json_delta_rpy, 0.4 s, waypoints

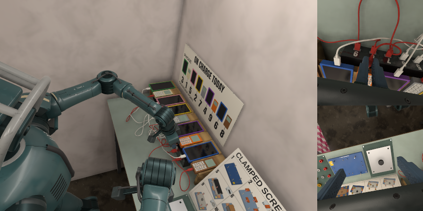R 362 -206 268, 0 0 -100, 0 100 0, 110. L 577 106 101, 31 1 -95, -1 100 0, 8. Base. Camera 257 -405 866, 30 68 -67, 94 -33 9

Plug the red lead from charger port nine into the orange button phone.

{"right": {"position": {"x": 0.0, "y": -0.1, "z": 0.0}}, "left": {"position": {"x": 8.9, "y": 2.1, "z": 0.0}, "rotation": {"roll": 0.2, "pitch": -0.2, "yaw": 0.1}, "grip": 0.00}}
